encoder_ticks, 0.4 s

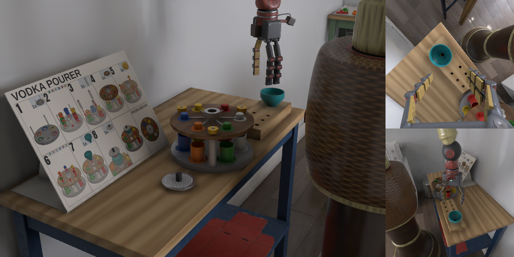R joints 37 31 19 118 0 12 -80, 382 -263 976, -1 0 -100, -69 73 1, 93. Torso joints 416. Camera 37 1176 1448, 35 -84 -41, -93 -38 -1
2467,2398,2266,3395,2043,2184,1141,93,416

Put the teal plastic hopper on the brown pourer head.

2536,2451,2276,3337,2010,2176,1262,93,416
